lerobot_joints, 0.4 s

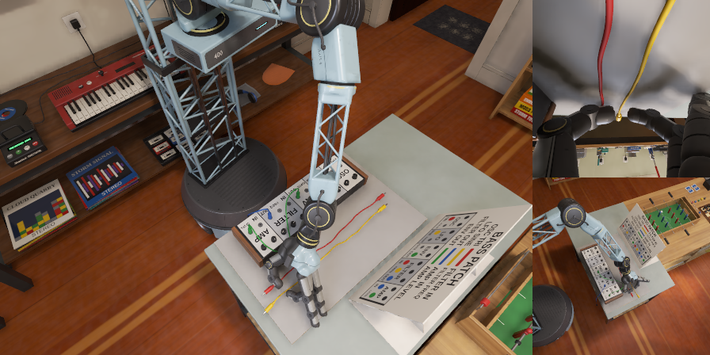R joints -1 74 -31 86 -30 15 23, 749 -416 824, 7 -61 -79, 100 1 7, 18, tips 0 -22 158, 30 118 163, 0 19 160, -30 124 157. Torso joints 659. Base. Camera 941 -616 1787, -42 39 -82, 74 67 -6
{"j1.pos": -0.9, "j2.pos": 74.2, "j3.pos": -30.9, "j4.pos": 86.2, "j5.pos": -29.8, "j6.pos": 15.0, "j7.pos": 23.0, "grip.pos": 12, "thumb_x.pos": 0.0, "thumb_y.pos": -21.5, "thumb_z.pos": 157.7, "index_x.pos": 30.3, "index_y.pos": 118.0, "index_z.pos": 162.7, "middle_x.pos": 0.0, "middle_y.pos": 19.5, "middle_z.pos": 160.0, "ring_x.pos": -30.3, "ring_y.pos": 124.5, "ring_z.pos": 157.3, "t1.pos": 658.8, "forward.pos": 0.0, "left.pos": 0.0, "turn_left.pos": 0.0}

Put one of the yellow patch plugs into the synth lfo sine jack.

{"j1.pos": 0.8, "j2.pos": 75.0, "j3.pos": -30.4, "j4.pos": 84.5, "j5.pos": -29.9, "j6.pos": 15.7, "j7.pos": 21.9, "grip.pos": 12, "thumb_x.pos": 0.0, "thumb_y.pos": -21.4, "thumb_z.pos": 157.7, "index_x.pos": 30.3, "index_y.pos": 126.6, "index_z.pos": 154.9, "middle_x.pos": 0.0, "middle_y.pos": 20.0, "middle_z.pos": 159.9, "ring_x.pos": -30.3, "ring_y.pos": 124.8, "ring_z.pos": 157.1, "t1.pos": 658.4, "forward.pos": 0.0, "left.pos": 0.0, "turn_left.pos": 0.0}
